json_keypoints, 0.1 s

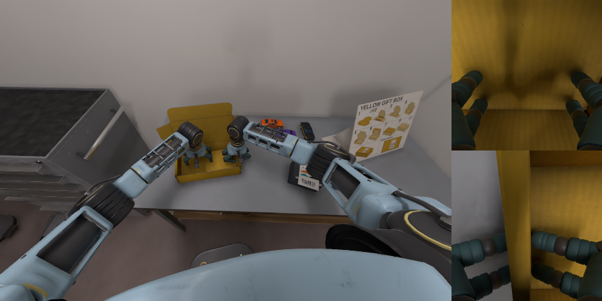R 510 -150 5, 0 -1 -100, 6 100 -1, 10, tips 19 -14 107, 19 12 108, -19 12 107, -19 -13 107. L 546 24 19, 18 -1 -98, 5 100 0, 97, tips 18 56 131, 19 -57 131, -19 -56 131, -19 56 131. Base. Head -12 53. Camera 123 -17 623, 59 -13 -80, -21 -98 0
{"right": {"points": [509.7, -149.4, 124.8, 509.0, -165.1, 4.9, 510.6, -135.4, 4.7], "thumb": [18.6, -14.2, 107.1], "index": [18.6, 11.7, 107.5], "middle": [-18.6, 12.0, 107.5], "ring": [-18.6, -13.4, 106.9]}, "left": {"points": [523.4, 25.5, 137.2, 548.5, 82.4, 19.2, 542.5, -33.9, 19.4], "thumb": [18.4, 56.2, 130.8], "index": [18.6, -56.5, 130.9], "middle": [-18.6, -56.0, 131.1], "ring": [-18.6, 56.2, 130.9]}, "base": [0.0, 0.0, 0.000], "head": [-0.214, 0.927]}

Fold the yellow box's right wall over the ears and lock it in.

{"right": {"points": [511.3, -148.9, 123.8, 509.9, -165.3, 3.9, 511.6, -133.8, 3.8], "thumb": [18.6, -14.4, 108.4], "index": [18.6, 12.7, 107.8], "middle": [-18.6, 12.6, 108.8], "ring": [-18.6, -14.3, 108.3]}, "left": {"points": [522.3, 26.6, 125.8, 547.7, 75.9, 7.9, 542.6, -25.5, 8.1], "thumb": [18.7, 48.5, 132.2], "index": [18.6, -50.5, 132.8], "ring": [-18.6, 56.3, 130.9]}, "base": [0.0, -0.1, -0.001]}
